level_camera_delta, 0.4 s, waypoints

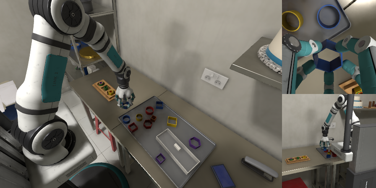R -86 671 610, 0 100 -1, -66 1 75, 46, tips 0 -31 146, 29 -10 146, 18 24 146, -18 25 146, -29 -10 146. Base. Camera 1595, 2 69 72, 100 -3 0

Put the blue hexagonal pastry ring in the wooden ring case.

R413501628500497501485t500503499i496501498m496495498r504496498l506502497 B500500500
